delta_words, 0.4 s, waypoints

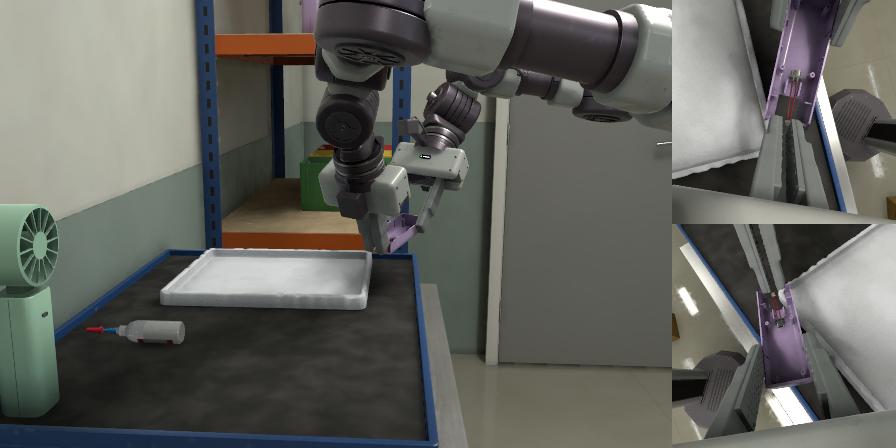R 101 210 1022, -39 74 -55, -86 -7 50, 40. L 59 231 952, 19 88 44, 85 7 -52, 7. Camera 308, 0 20 98, 100 0 0

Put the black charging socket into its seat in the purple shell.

R right 2 up 3 away 6 tipaway 0 close 38 L right 2 up 3 away 5 cw 1 open 5
